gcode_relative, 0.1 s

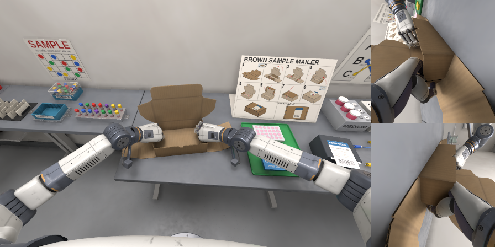R 576 -49 24, 77 18 -61, -18 98 6, 0, tips 15 37 124, 20 50 125, 4 52 124, -13 53 123, -28 54 110. L 537 169 16, 58 11 -80, -18 98 0, 0, tips 13 -33 108, 20 -47 105, 7 -47 64, -10 -44 55, -22 -42 51. Base. Head 3 50. Camera 123 4 619, 64 4 -77, 6 -100 0

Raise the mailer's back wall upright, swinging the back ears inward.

T1 M100 (index) -0.2 -0.9 -0.2
T1 M100 (ring) 0.3 -1.3 -0.1
